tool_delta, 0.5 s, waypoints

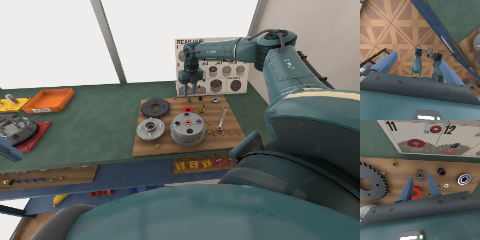R 51 415 593, 0 100 0, 93 0 37, 36. L -353 222 86, 0 100 0, 79 0 62, 110. Base. Head -38 47. Camera 483, 0 73 69, 100 0 0

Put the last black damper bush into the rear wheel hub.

R499500528 B500500500 E501500
